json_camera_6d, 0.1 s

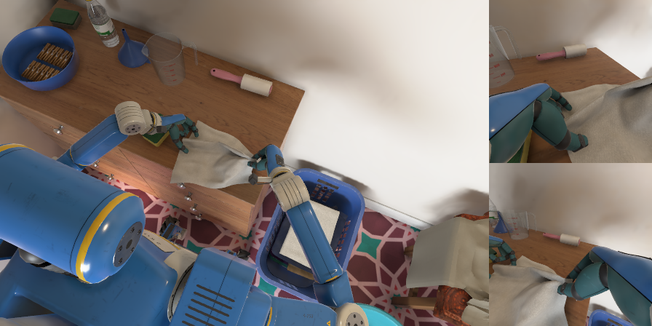R 28 -8 983, -56 9 82, 35 -88 33, 0, tips 19 34 126, 17 49 125, 6 45 62. L -175 -69 1065, 44 67 59, -37 74 -56, 37, tips 15 -12 125, 15 -84 125, 6 -44 74. Base. Camera 1791, 2 -37 -93
{"right": {"position": [0.028, -0.008, 0.983], "rotation": [-0.749, -0.474, -0.462, 0.350, -0.876, 0.332], "gripper": 0.000, "thumb": [0.019, 0.034, 0.126], "index": [0.017, 0.049, 0.125], "middle": [0.006, 0.045, 0.062]}, "left": {"position": [-0.175, -0.069, 1.065], "rotation": [0.817, -0.033, -0.576, -0.368, 0.739, -0.564], "gripper": 0.037, "thumb": [0.015, -0.012, 0.125], "index": [0.015, -0.084, 0.125], "middle": [0.006, -0.044, 0.074]}, "base": [0.000, 0.000, 0.000]}

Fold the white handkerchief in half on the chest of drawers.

{"right": {"position": [0.028, -0.009, 0.983], "rotation": [-0.749, -0.475, -0.462, 0.350, -0.876, 0.333], "gripper": 0.000, "thumb": [0.018, 0.061, 0.116], "index": [0.021, 0.029, 0.116], "middle": [0.006, 0.045, 0.062]}, "left": {"position": [-0.177, -0.073, 1.060], "rotation": [0.804, -0.007, -0.595, -0.374, 0.772, -0.514], "gripper": 0.041, "thumb": [0.015, -0.012, 0.125], "index": [0.014, -0.093, 0.124], "middle": [0.006, -0.044, 0.074]}, "base": [0.000, 0.000, 0.000]}
